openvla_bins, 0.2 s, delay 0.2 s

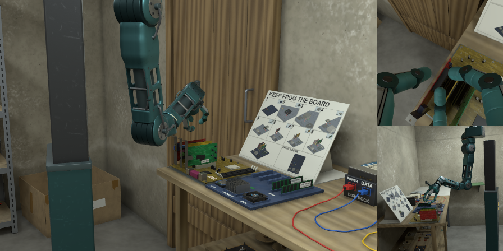R 22 -12 1803, 22 58 79, 58 58 -58, 29, tips 0 -23 152, 19 11 152, -20 11 152. Base. Camera 522, 0 -98 -21

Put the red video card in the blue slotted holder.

128 133 131 102 126 137 51 128 128 128 128 128 128 128 128 128 128 128 128
